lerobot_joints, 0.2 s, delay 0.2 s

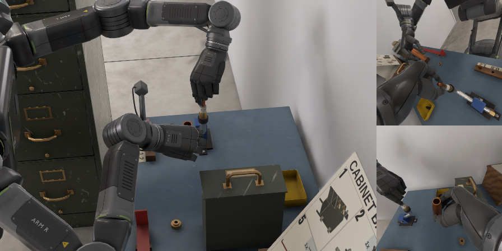R joints 73 46 -61 128 -139 73 -68, 495 -61 230, 23 68 -70, 95 -32 0, 20, tips 16 29 124, 21 64 126, 4 64 125, -12 59 122, -28 61 110. L joints 100 18 -86 46 127 -100 -92, 560 104 212, 0 -1 -100, 59 81 0, 3, tips 15 -33 124, 16 -57 125, 7 -45 63, -10 -43 56, -22 -41 51. Torso joints 229. Base. Camera 355 -1179 1185, 10 77 -63, 99 -15 -3
{"right_j1.pos": 72.6, "right_j2.pos": 45.6, "right_j3.pos": -60.8, "right_j4.pos": 128.4, "right_j5.pos": -139.2, "right_j6.pos": 73.1, "right_j7.pos": -68.4, "right_grip.pos": 21, "right_thumb_x.pos": 15.5, "right_thumb_y.pos": 29.2, "right_thumb_z.pos": 124.4, "right_index_x.pos": 21.2, "right_index_y.pos": 64.3, "right_index_z.pos": 125.7, "right_middle_x.pos": 4.3, "right_middle_y.pos": 63.9, "right_middle_z.pos": 125.1, "right_ring_x.pos": -12.4, "right_ring_y.pos": 58.6, "right_ring_z.pos": 121.8, "right_little_x.pos": -27.7, "right_little_y.pos": 61.0, "right_little_z.pos": 109.5, "left_j1.pos": 100.5, "left_j2.pos": 18.2, "left_j3.pos": -85.9, "left_j4.pos": 46.3, "left_j5.pos": 126.9, "left_j6.pos": -99.9, "left_j7.pos": -92.0, "left_grip.pos": 3, "left_thumb_x.pos": 14.8, "left_thumb_y.pos": -33.2, "left_thumb_z.pos": 124.1, "left_index_x.pos": 16.0, "left_index_y.pos": -56.8, "left_index_z.pos": 125.1, "left_middle_x.pos": 6.7, "left_middle_y.pos": -45.0, "left_middle_z.pos": 62.7, "left_ring_x.pos": -10.0, "left_ring_y.pos": -43.1, "left_ring_z.pos": 55.7, "left_little_x.pos": -21.7, "left_little_y.pos": -41.4, "left_little_z.pos": 51.2, "t1.pos": 228.9, "forward.pos": 0.0, "left.pos": 0.0, "turn_left.pos": 0.0}

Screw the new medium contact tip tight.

{"right_j1.pos": 72.7, "right_j2.pos": 45.5, "right_j3.pos": -60.8, "right_j4.pos": 128.4, "right_j5.pos": -139.2, "right_j6.pos": 73.2, "right_j7.pos": -68.4, "right_grip.pos": 5, "right_thumb_x.pos": 16.9, "right_thumb_y.pos": 44.6, "right_thumb_z.pos": 120.2, "right_index_x.pos": 20.4, "right_index_y.pos": 53.3, "right_index_z.pos": 122.6, "right_middle_x.pos": 5.0, "right_middle_y.pos": 58.9, "right_middle_z.pos": 123.2, "right_ring_x.pos": -12.4, "right_ring_y.pos": 58.6, "right_ring_z.pos": 121.8, "right_little_x.pos": -27.7, "right_little_y.pos": 60.9, "right_little_z.pos": 109.5, "left_j1.pos": 100.4, "left_j2.pos": 29.2, "left_j3.pos": -85.9, "left_j4.pos": 64.9, "left_j5.pos": 123.9, "left_j6.pos": -80.7, "left_j7.pos": -64.6, "left_grip.pos": 8, "left_thumb_x.pos": 15.6, "left_thumb_y.pos": -29.9, "left_thumb_z.pos": 124.2, "left_index_x.pos": 16.0, "left_index_y.pos": -59.8, "left_index_z.pos": 125.1, "left_middle_x.pos": 6.7, "left_middle_y.pos": -45.0, "left_middle_z.pos": 62.7, "left_ring_x.pos": -10.1, "left_ring_y.pos": -43.4, "left_ring_z.pos": 55.4, "left_little_x.pos": -21.1, "left_little_y.pos": -40.8, "left_little_z.pos": 51.3, "t1.pos": 228.9, "forward.pos": 0.0, "left.pos": 0.0, "turn_left.pos": 0.0}
